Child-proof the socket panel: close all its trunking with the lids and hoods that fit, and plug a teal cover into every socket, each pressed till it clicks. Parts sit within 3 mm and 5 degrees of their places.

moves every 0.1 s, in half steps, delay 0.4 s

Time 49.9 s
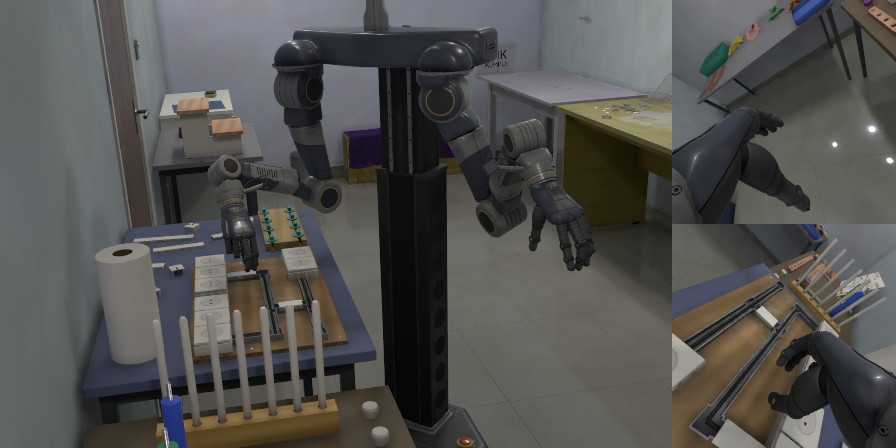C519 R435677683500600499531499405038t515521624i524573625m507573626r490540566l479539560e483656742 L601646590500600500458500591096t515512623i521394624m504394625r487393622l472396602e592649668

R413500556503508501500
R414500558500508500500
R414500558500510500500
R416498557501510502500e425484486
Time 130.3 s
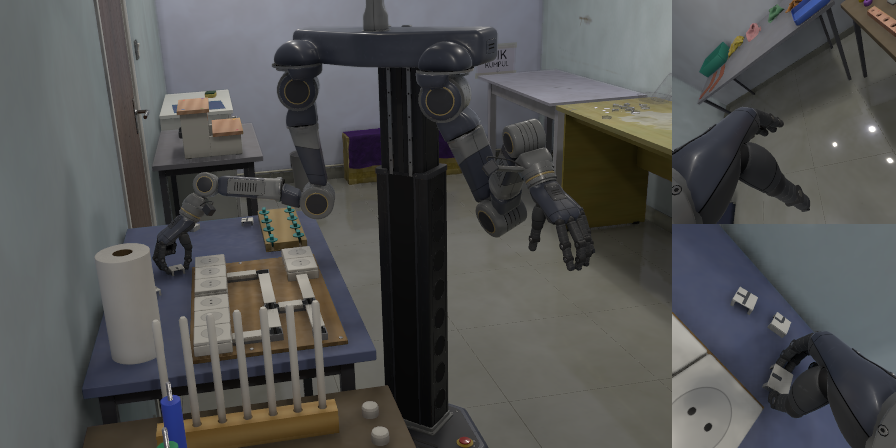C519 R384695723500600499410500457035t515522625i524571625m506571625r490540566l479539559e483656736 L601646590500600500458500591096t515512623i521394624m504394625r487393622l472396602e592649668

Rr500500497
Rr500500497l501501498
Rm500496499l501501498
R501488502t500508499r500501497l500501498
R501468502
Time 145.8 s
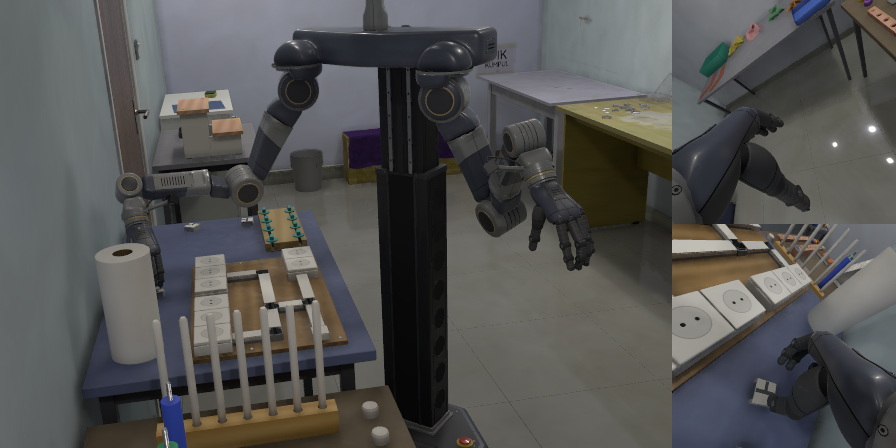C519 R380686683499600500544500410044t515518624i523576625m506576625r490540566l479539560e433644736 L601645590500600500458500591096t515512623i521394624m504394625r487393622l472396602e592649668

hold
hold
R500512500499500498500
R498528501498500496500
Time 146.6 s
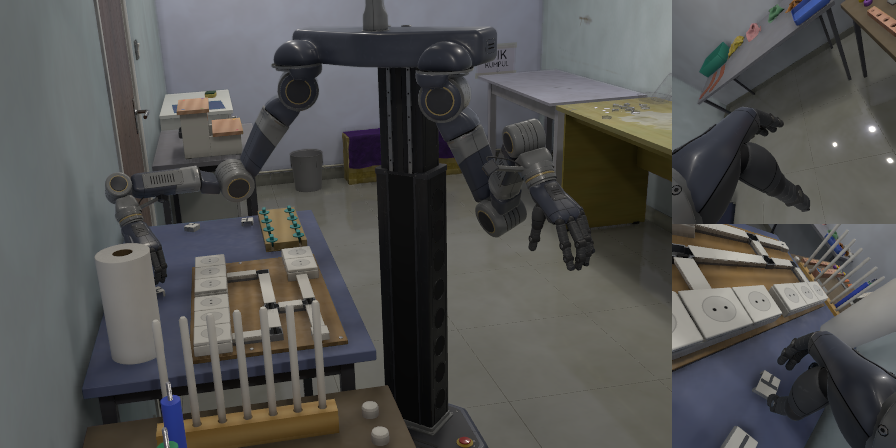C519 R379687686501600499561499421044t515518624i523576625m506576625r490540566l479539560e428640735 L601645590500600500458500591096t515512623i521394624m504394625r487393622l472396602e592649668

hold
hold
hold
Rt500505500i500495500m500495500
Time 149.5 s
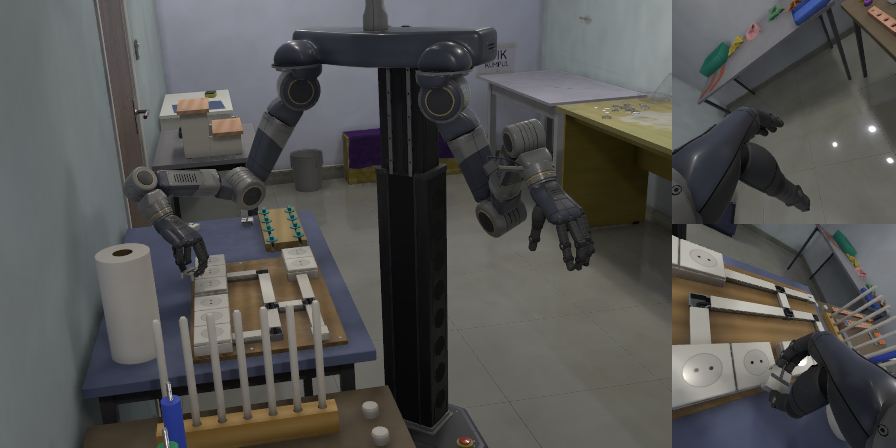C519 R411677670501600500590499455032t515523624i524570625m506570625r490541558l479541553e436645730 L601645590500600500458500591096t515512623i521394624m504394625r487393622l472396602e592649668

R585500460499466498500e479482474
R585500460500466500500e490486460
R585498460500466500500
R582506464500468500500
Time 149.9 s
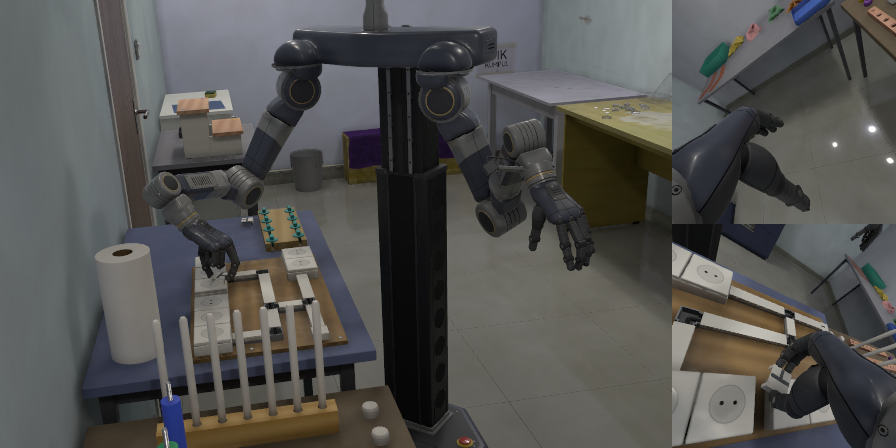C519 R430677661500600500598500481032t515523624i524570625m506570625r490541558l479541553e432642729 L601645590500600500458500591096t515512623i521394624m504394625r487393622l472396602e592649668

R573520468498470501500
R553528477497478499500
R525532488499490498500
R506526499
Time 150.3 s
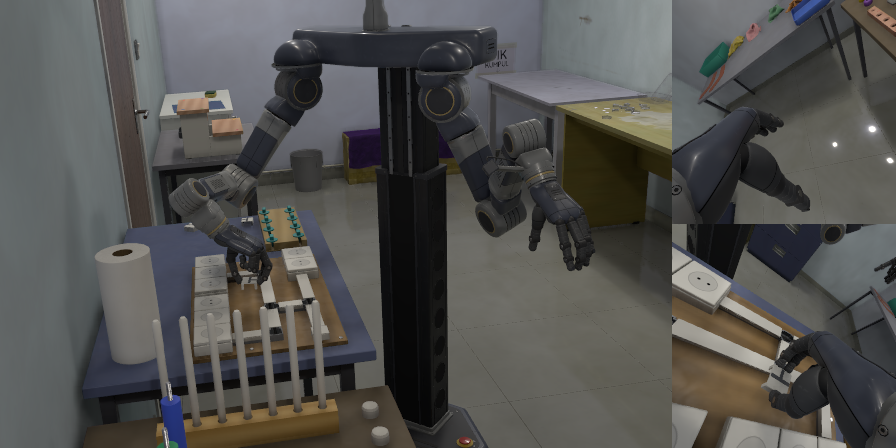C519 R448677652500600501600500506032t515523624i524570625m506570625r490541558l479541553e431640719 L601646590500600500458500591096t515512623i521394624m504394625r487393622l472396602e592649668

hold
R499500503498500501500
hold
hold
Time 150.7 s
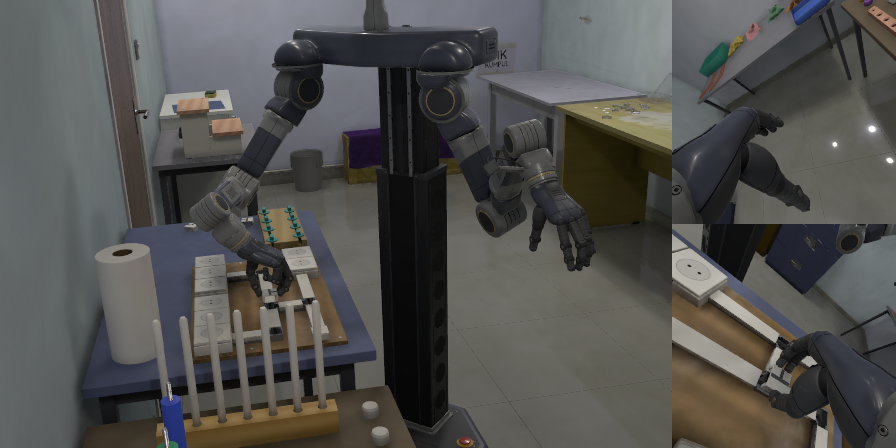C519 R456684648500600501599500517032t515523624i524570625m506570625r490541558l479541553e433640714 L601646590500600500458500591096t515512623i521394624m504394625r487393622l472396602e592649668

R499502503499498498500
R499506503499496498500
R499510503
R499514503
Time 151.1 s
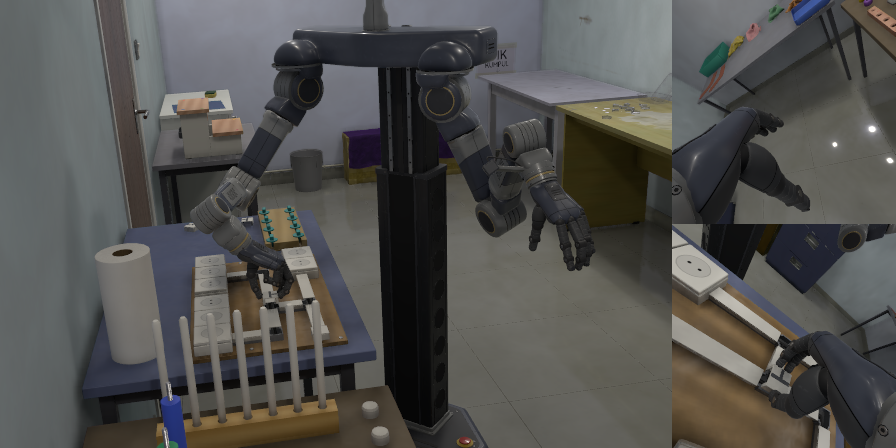C519 R455684648500600500599500517032t515523624i524570625m506570625r490541558l479541553e433640714 L601646590500600500458500591096t515512623i521394624m504394625r487393622l472396602e592649668

R501514502
R501512502
R499510503
R499508503
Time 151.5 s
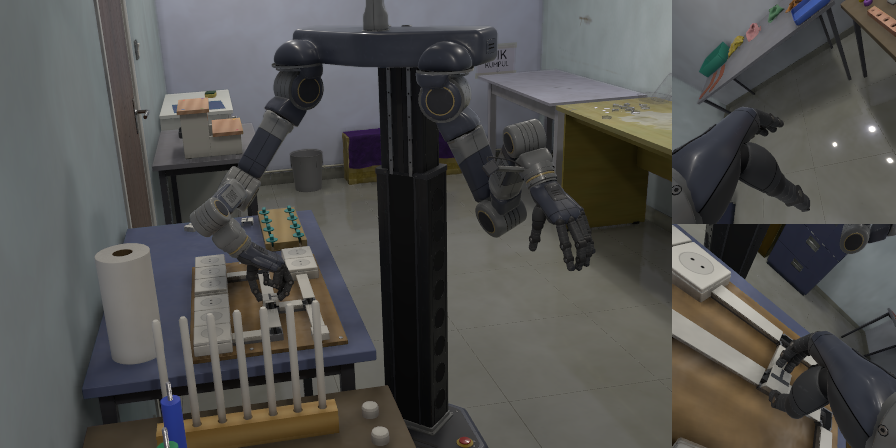C519 R455686648500600500598500518032t515523624i524570625m506570625r490541558l479541553e434640714 L601646590500600500458500591096t515512623i521394624m504394625r487393622l472396602e592649668

Rt501506499r500501500
hold
hold
hold
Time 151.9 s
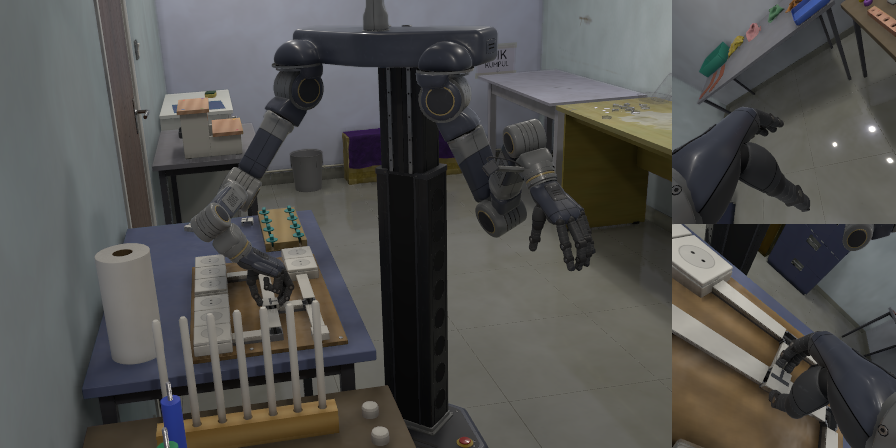C519 R455689648500600500598500518032t515523624i524570625m506570625r490541558l479541553e434640714 L601646590500600500458500591096t515512623i521394624m504394625r487393622l472396602e592649668

hold
R500500504
hold
R499500503
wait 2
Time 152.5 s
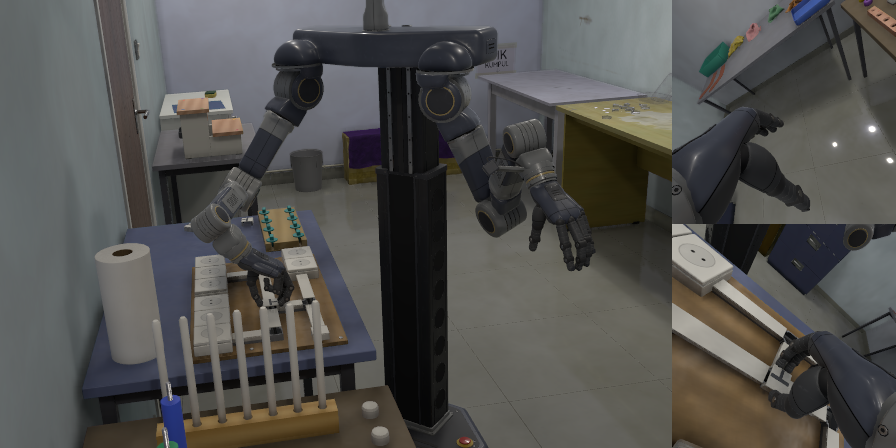C519 R455689648500600500598500518032t516523624i524570625m506570625r490542558l479541553e434640714 L601646590500600500458500591096t515512623i521394624m504394625r487393622l472396602e592649668

R499502503t500503500i500498500m500498500
Rt500501500i500500501m500499500
Rt500499500i500502500m500502500
Rt500498500i500503500m500503500
R499500503t500497500i500504500m500504500
R501498502i500504500
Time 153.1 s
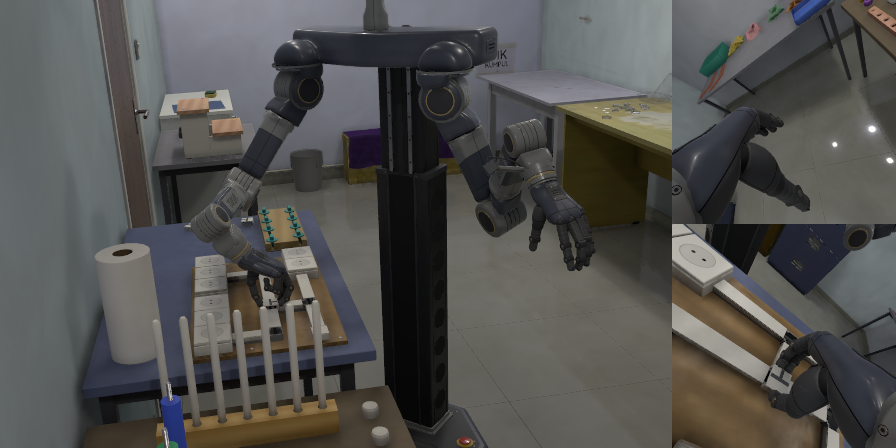C519 R455689648501600500598499518033t515522624i524570625m506570625r490542558l479541553e434640714 L601646590500600500458500591096t515512623i521394624m504394625r487393622l472396602e592649668

R501494502t500499500
R501490502i500502500
Rm500501500r500499503l500499502
R499496503r500498503l500500503
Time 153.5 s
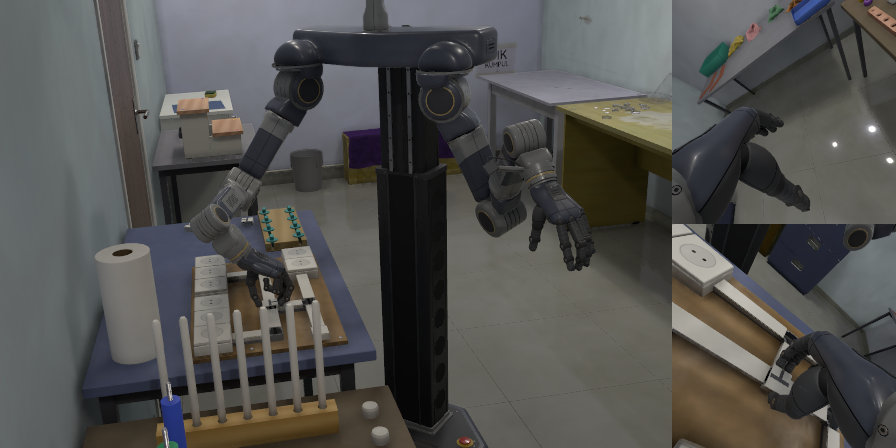C519 R455689648501600500598499518038t515520624i524572625m506573625r490542558l479541553e434640714 L601646590500600500458500591096t515512623i521394624m504394625r487393622l472396602e592649668

Rr500497504l500498505
Rt500499500r500498503
R496500502r500500502l501499503
R484498499r500500502
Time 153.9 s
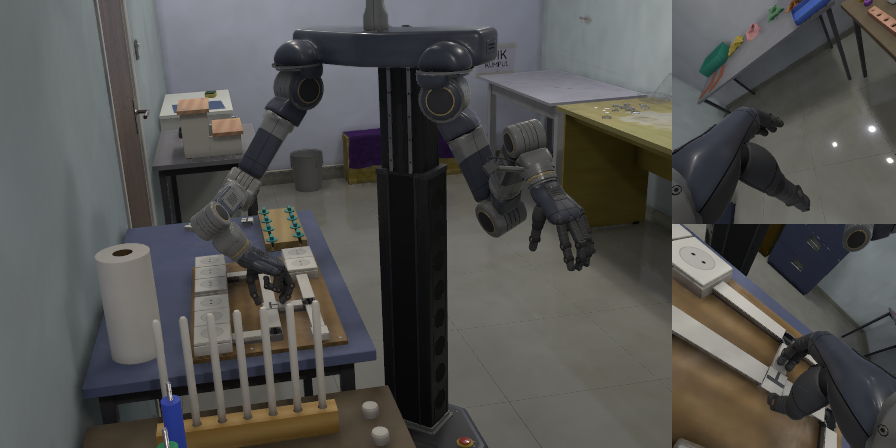C519 R455687648500600500598500518041t515519624i524575625m506574625r490542559l478541553e434640714 L601646590500600500458500591096t515512623i521394624m504394625r487393622l472396602e592649668

R470496496
R467498496r500500502l500500501
R474506497r500501501
R487514500r500501501
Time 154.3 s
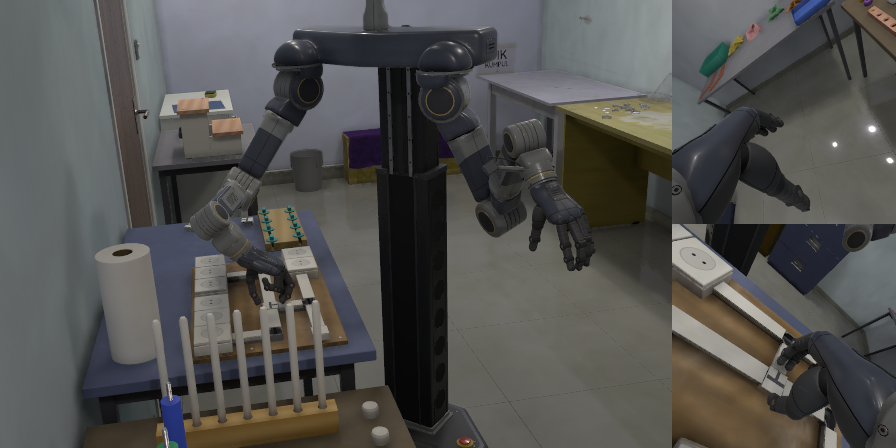C519 R454687648500600500598500518041t515519624i524575625m506575625r490539563l479539558e433640714 L601646590500600500458500591096t515512623i521394624m504394625r487393622l472396602e592649668

R496520502r500501501
R502522504
R499528503499500503500
R496532502m500502501
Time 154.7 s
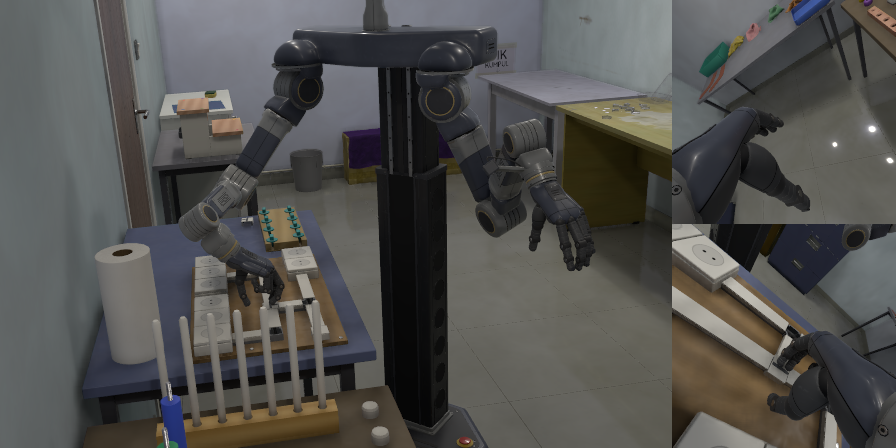C519 R449688647501600500598499518042t515518624i524575625m506575625r490539565l479539559e432638713 L601646590500600500458500591096t515512623i521394624m504394625r487393622l472396602e592649668

R496534502i500503501m500503502
Ri500503502m500503502
Rm500504502
hold
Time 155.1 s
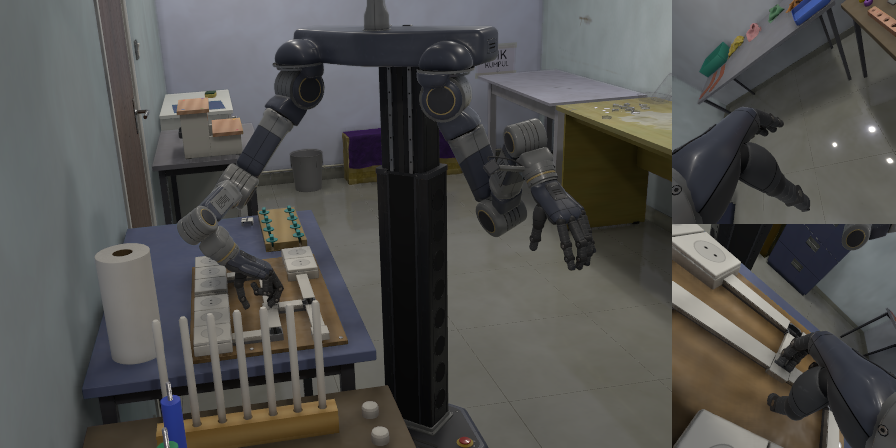C519 R449689647502600500598498519040t515518624i524573624m506573624r490540566l479539560e432638712 L601645590500600500458500591096t515512623i521394624m504394625r487393622l472396602e592649668

Ri500504502m500505503
Rt500499500i499505502m500506503
R497522504i499506502m500507503
R499512503
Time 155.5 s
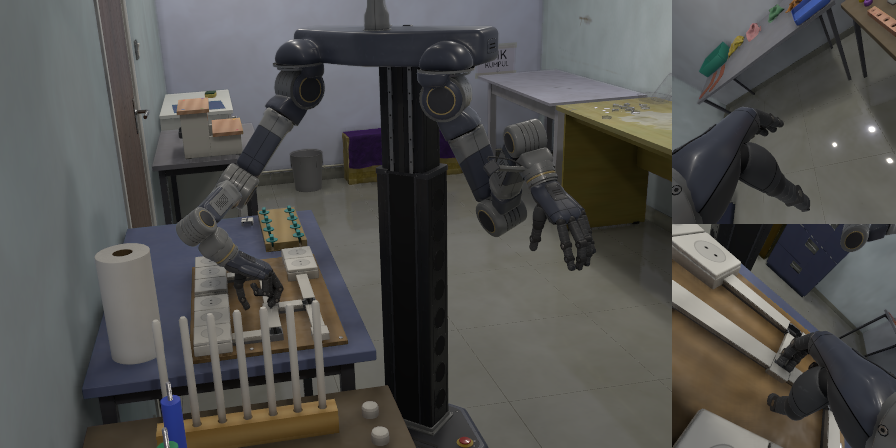C519 R449689647503600500598497519040t515518624i524573624m506573624r490540566l479539560e432638712 L601646590500600500458500591096t515512623i521394624m504394625r487393622l472396602e591649668

R501500502i500506502m500507502e494500507
R502488504i500505501
R504478503
R504470503i500498499m500498499
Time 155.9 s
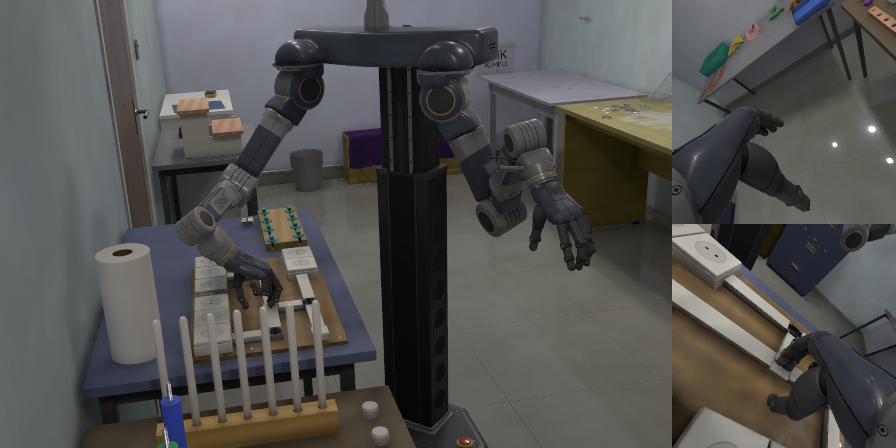C519 R448689647502600500598498519043t515518624i523575626m506575625r490540566l479539560e432638712 L601646590500600500458500591096t515512623i521394624m504394625r487393622l472396602e592649668

R500464504i500496499m500496499
R499460503m500496499
R498466501
R499478503
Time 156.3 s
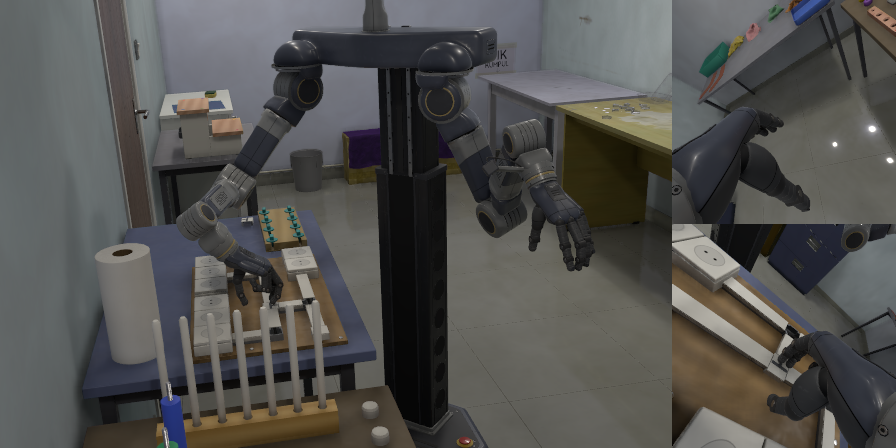C519 R448686647500600500598500519048t515517624i523580627m506581627r490540566l479539560e431638713 L601646590500600500458500591096t515512623i521394624m504394625r487393622l472396602e592649668

hold
hold
hold
R501500502 B499501497
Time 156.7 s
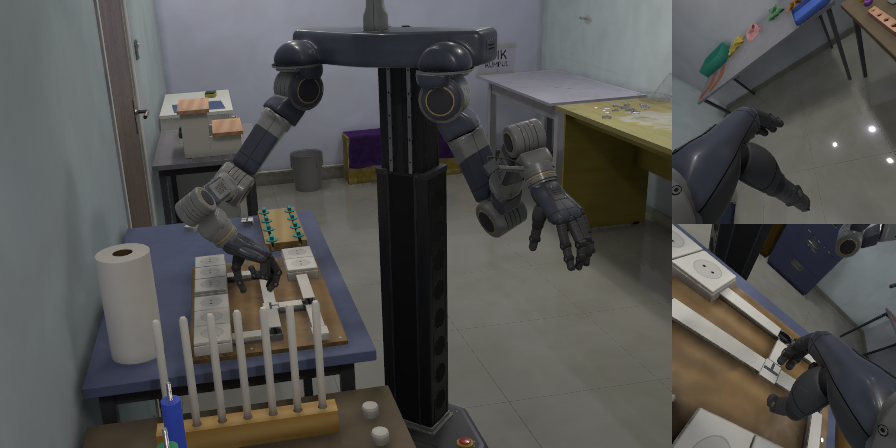C519 R448678647500600500598500519044t515517624i523576626m506577626r490540566l479539560e429636712 L601645590500600500458500591096t515512623i521394624m504394625r487393622l472396602e592649668

B498505486
B496510472
B493515458
B491519446
R504498503 B491523437
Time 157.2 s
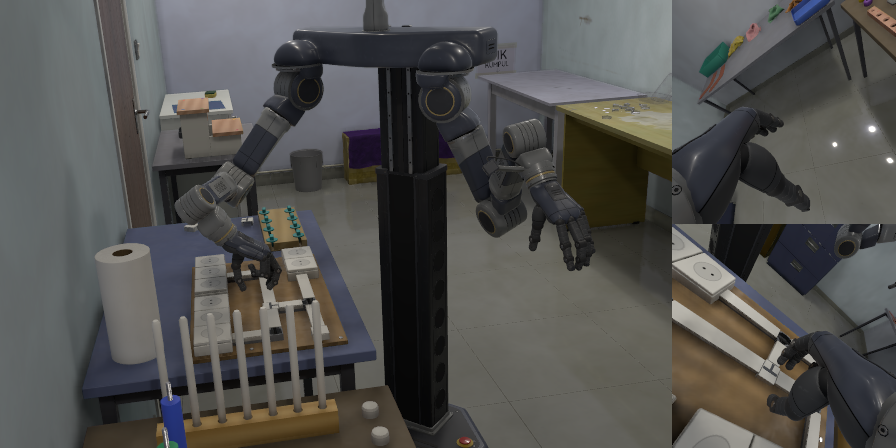C519 R448678647500600500598500518044t515517624i523576626m506577626r490540566l479539560e430636714 L600645589500600500459500591096t515512623i521394624m504394625r487393622l472396602e592649667

B490525432
B490525429
B490525429
B490524433
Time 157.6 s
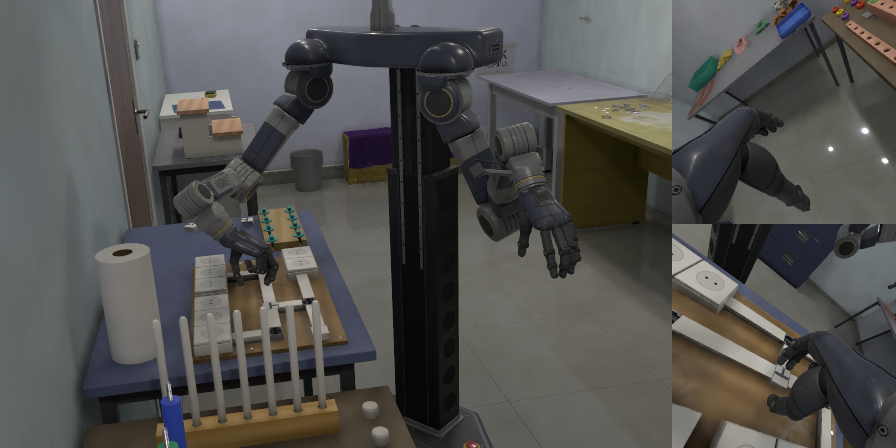C519 R446678656500600500600500506044t515517624i523576626m506577626r490540566l479539560e436636723 L590645581500600500469500595096t515512623i521394624m504394625r487393622l472396602e591649660

B491521440
B493517450
B494513462
B496508476
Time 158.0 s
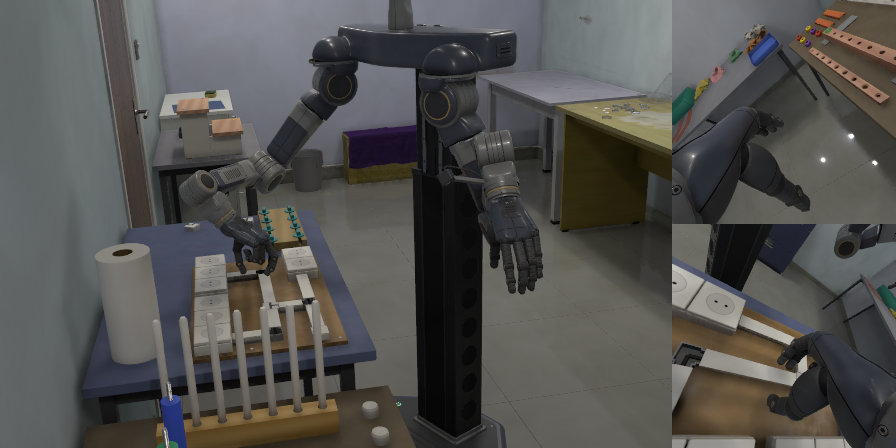C519 R446678674500600500598500482044t515517624i523576626m506577626r490540566l479539560e453636744 L568646566500600500493500600096t515512623i521394624m504394625r487393622l472396602e587649641

B499503490
hold
hold
hold
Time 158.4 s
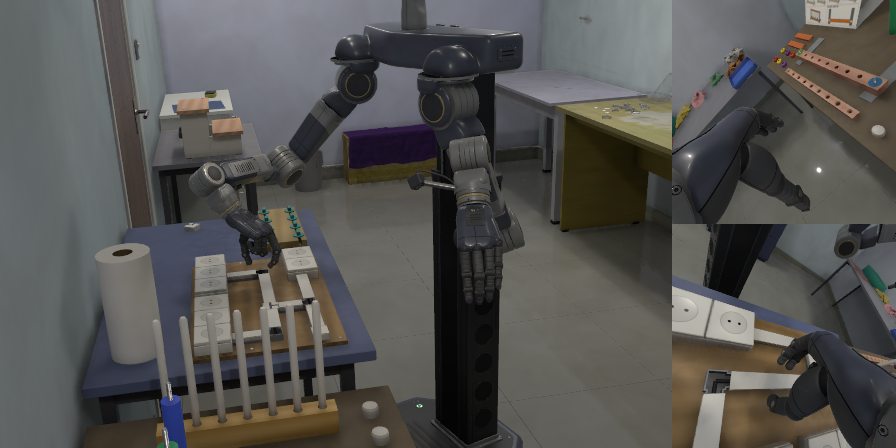C519 R447678684500600500595500470044t515517624i523576626m506577626r490540566l479539560e462636750 L554646561500600500506500600096t515512623i521394624m504394625r487393622l472396602e584649634

hold
hold
hold
hold
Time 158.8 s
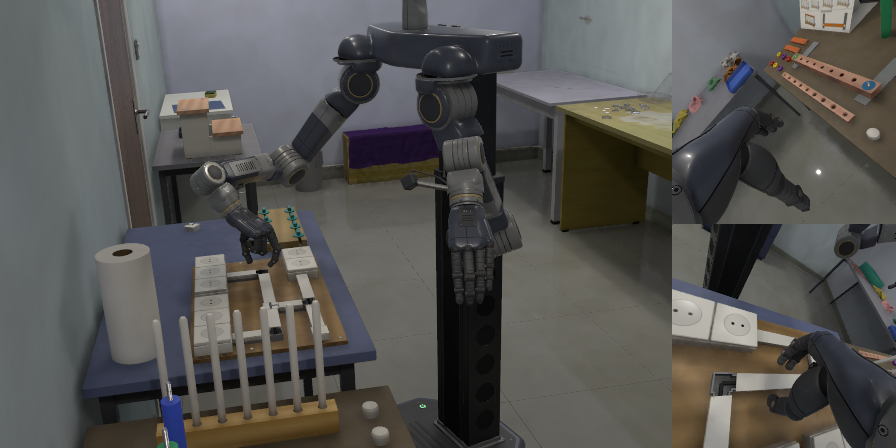C519 R447678685500600500595500468044t515517624i523576626m506577626r490540566l479539560e463636751 L552645561500600500508500600096t515512623i521394624m504394625r487393622l472396602e583649633

hold
R498498519500510500500
R494498540500522500500
R489498562500536500500
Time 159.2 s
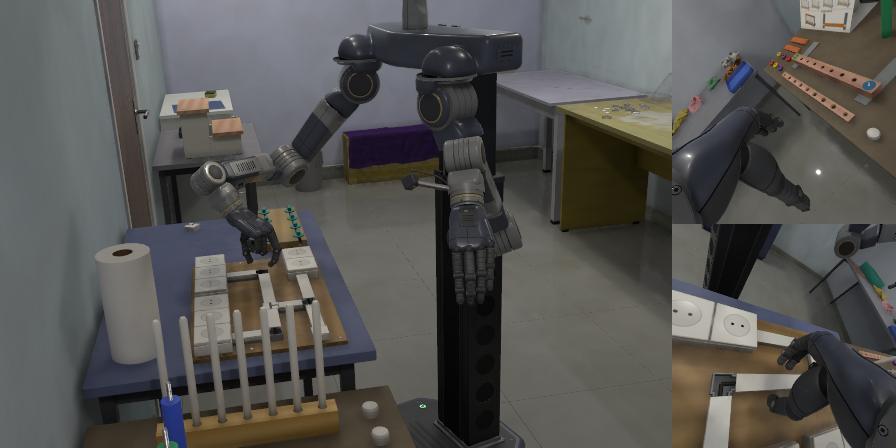C519 R447678685500600500595500468044t515517624i523576626m506577626r490540566l479539560e463636751 L552646560500600500508500600096t515512623i521394624m504394625r487393622l472396602e583649633

R484498580500546500500
R484498589500550500500
R483500592500552500500
R483500592500554500500
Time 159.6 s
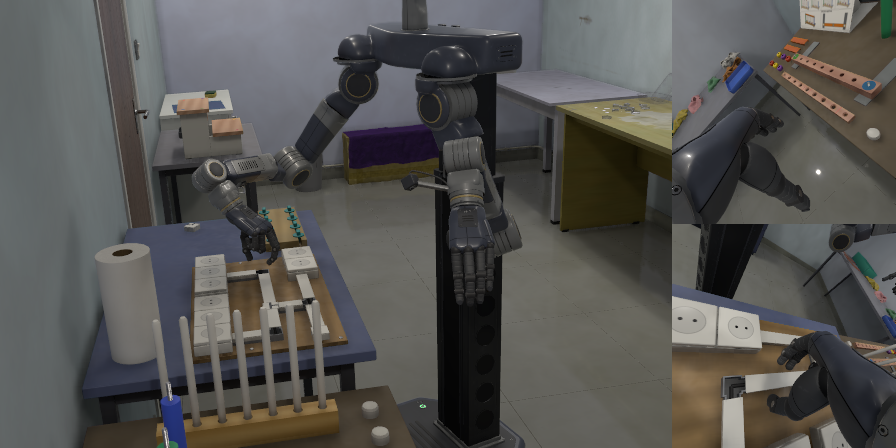C519 R446678690500600500590500457044t515517624i523576626m506577626r490540566l479539560e465638755 L552646560500600500508500600096t515512623i521394624m504394625r487393622l472396602e583649633

R483500592500554500500
R483500592502554499500
R483500592502554499500
R483500592500554500500e550512508
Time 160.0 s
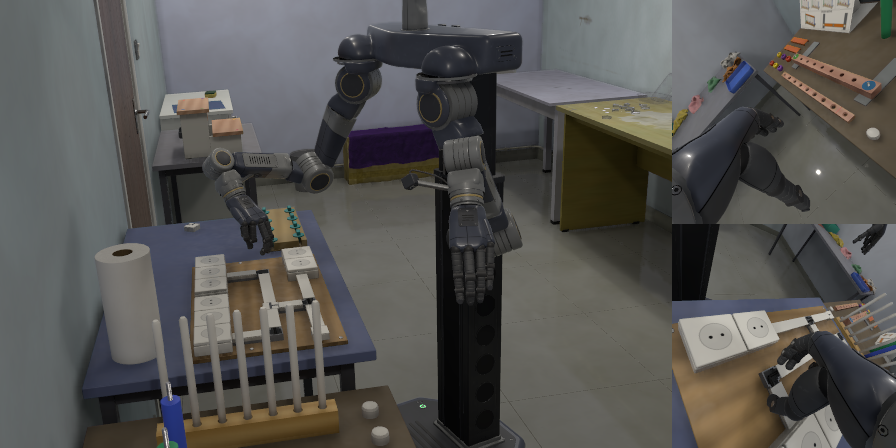C519 R442677712500600499563500422044t515517624i523576626m506577626r490540566l479539560e484648768 L552645561500600500508500600096t515512623i521394624m504394625r487393622l472396602e583649633

R483500592500552500500
R482500590502552499500
R482498590502554499500
R483498592503554501500
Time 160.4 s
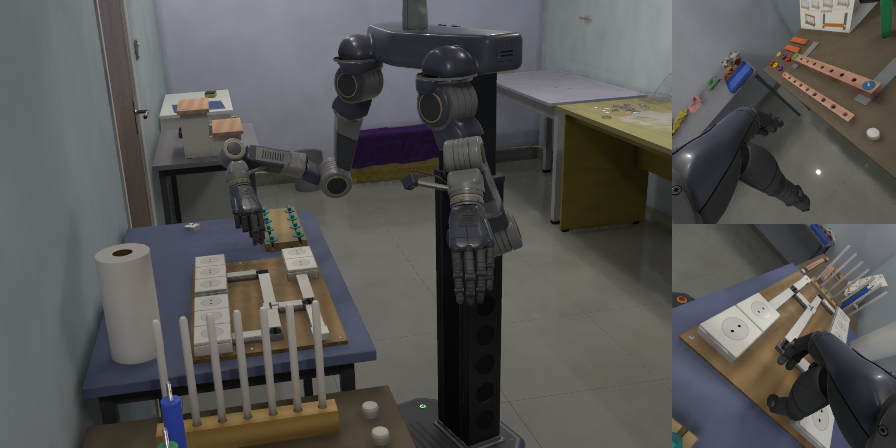C519 R438678732500600499526499403044t515517624i523576626m506577626r490540566l479539560e497652770 L552646561500600500508500600096t515512623i521394624m504394625r487393622l472396602e583649633

R483500592501552502500
R483500592500552500500
R483500592502554499500
R482500590502554499500
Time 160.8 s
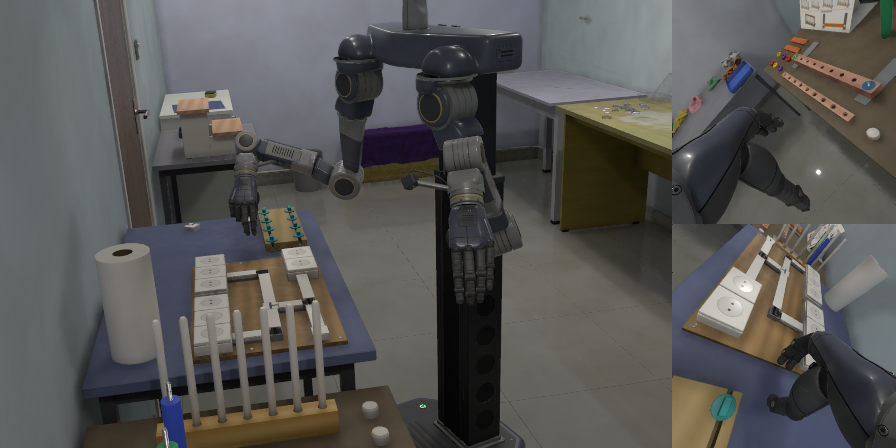C519 R434677753500600500485500401044t515517624i523576626m506577626r490540566l479539560e504653769 L552645561500600500508500600096t515512623i521394624m504394625r487393622l472396602e583649633

R482500590500554500500
R483498592501554502500
R483498592501554502500e503496516
R482500590500552500500
